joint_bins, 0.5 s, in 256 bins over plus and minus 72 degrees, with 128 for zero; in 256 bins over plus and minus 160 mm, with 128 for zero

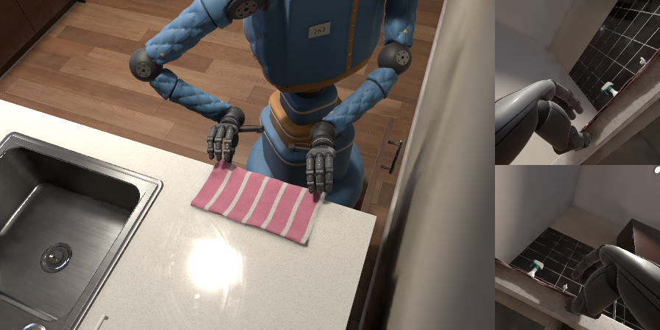R joints -14 66 -46 120 -90 -103 124, 355 -435 925, 87 -46 -15, 11 -11 99, 33, tips 17 21 124, 26 71 125, 6 71 125, -15 71 121. L joints 51 -17 -92 52 -80 -59 119, 539 -263 925, 87 -43 -26, -19 20 -96, 33, tips 17 -21 123, 26 -71 125, 6 -71 125, -15 -71 121. Torso joints 342. Camera 990 -549 1817, -55 15 -82, 38 92 -8

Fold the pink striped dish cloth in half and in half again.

128 129 128 129 128 128 127 45 128 134 128 127 122 128 128 122 128 129 122 128 128 129 129 130 129 128 127 46 128 124 128 127 134 128 128 134 128 129 133 128 129
